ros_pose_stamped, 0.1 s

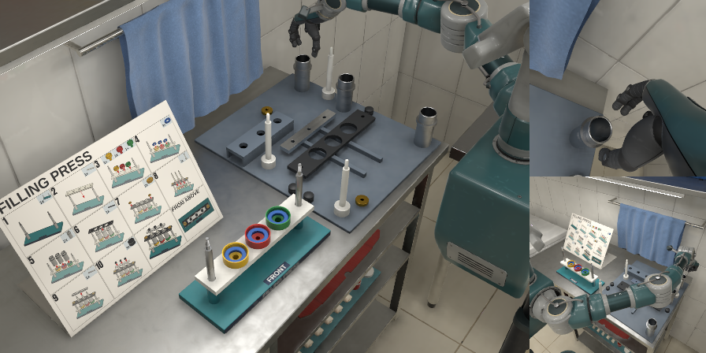R 755 -382 145, 0 -1 -100, 98 -19 0, 57, tips 15 11 125, 24 83 125, 6 83 125, -10 40 66, -21 39 60. Base. Camera -121 808 1036, 48 -55 -68, -76 -65 -1
pose: {position: {x: 0.7546, y: -0.3821, z: 0.1446}, orientation: {x: 0.773, y: 0.635, z: -0.004, w: 0.002}}
gripper: {position: 0.0571}
thumb: {thumb_x: 0.0151, thumb_y: 0.0110, thumb_z: 0.1245}
index: {index_x: 0.0236, index_y: 0.0827, index_z: 0.1252}
middle: {middle_x: 0.0063, middle_y: 0.0833, middle_z: 0.1254}
ring: {ring_x: -0.0098, ring_y: 0.0403, ring_z: 0.0663}
little: {little_x: -0.0211, little_y: 0.0392, little_z: 0.0597}
base: {forward: 0.0000, left: 0.0000, turn_left: 0.000}

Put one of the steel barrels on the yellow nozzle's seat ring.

pose: {position: {x: 0.7546, y: -0.3815, z: 0.1438}, orientation: {x: 0.771, y: 0.636, z: -0.004, w: 0.002}}
gripper: {position: 0.0569}
thumb: {thumb_x: 0.0152, thumb_y: 0.0106, thumb_z: 0.1246}
index: {index_x: 0.0236, index_y: 0.0825, index_z: 0.1251}
middle: {middle_x: 0.0063, middle_y: 0.0832, middle_z: 0.1253}
ring: {ring_x: -0.0099, ring_y: 0.0403, ring_z: 0.0660}
little: {little_x: -0.0206, little_y: 0.0391, little_z: 0.0593}
base: {forward: 0.0001, left: -0.0001, turn_left: 0.000}
